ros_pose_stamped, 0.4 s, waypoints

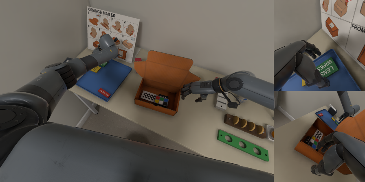R 432 -208 134, 0 0 -100, 16 99 0, 52, tips 16 13 124, 27 81 125, 6 82 125, -16 81 121. L 683 398 49, 0 -1 -100, -26 -97 1, 75, tips 17 -1 124, 28 -92 125, 6 -94 124, -13 -40 67. Base. Camera 115 14 671, 49 10 -87, 21 -98 0
right_pose: {position: {x: 0.4323, y: -0.2081, z: 0.1339}, orientation: {x: 0.078, y: 0.997, z: -0.002, w: 0.002}}
right_gripper: {position: 0.0522}
right_thumb: {thumb_x: 0.0165, thumb_y: 0.0126, thumb_z: 0.1236}
right_index: {index_x: 0.0267, index_y: 0.0811, index_z: 0.1249}
right_middle: {middle_x: 0.0056, middle_y: 0.0815, middle_z: 0.1249}
right_ring: {ring_x: -0.0157, ring_y: 0.0811, ring_z: 0.1208}
left_pose: {position: {x: 0.6827, y: 0.3981, z: 0.0494}, orientation: {x: 0.991, y: -0.131, z: 0.001, w: 0.003}}
left_gripper: {position: 0.0754}
left_thumb: {thumb_x: 0.0165, thumb_y: -0.0010, thumb_z: 0.1236}
left_index: {index_x: 0.0277, index_y: -0.0923, index_z: 0.1247}
left_middle: {middle_x: 0.0056, middle_y: -0.0935, middle_z: 0.1242}
left_ring: {ring_x: -0.0131, ring_y: -0.0403, ring_z: 0.0666}
base: {forward: 0.0000, left: 0.0000, turn_left: 0.000}

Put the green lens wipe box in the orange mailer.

right_pose: {position: {x: 0.4321, y: -0.2081, z: 0.1340}, orientation: {x: 0.078, y: 0.997, z: -0.002, w: 0.002}}
right_thumb: {thumb_x: 0.0166, thumb_y: 0.0129, thumb_z: 0.1235}
right_index: {index_x: 0.0269, index_y: 0.0812, index_z: 0.1249}
right_middle: {middle_x: 0.0056, middle_y: 0.0818, middle_z: 0.1248}
right_ring: {ring_x: -0.0159, ring_y: 0.0813, ring_z: 0.1209}
left_pose: {position: {x: 0.6825, y: 0.3976, z: 0.0306}, orientation: {x: 0.991, y: -0.136, z: 0.002, w: 0.003}}
left_gripper: {position: 0.0641}
left_thumb: {thumb_x: 0.0166, thumb_y: -0.0086, thumb_z: 0.1235}
left_index: {index_x: 0.0276, index_y: -0.0880, index_z: 0.1247}
left_middle: {middle_x: 0.0056, middle_y: -0.0879, middle_z: 0.1242}
left_ring: {ring_x: -0.0131, ring_y: -0.0403, ring_z: 0.0663}
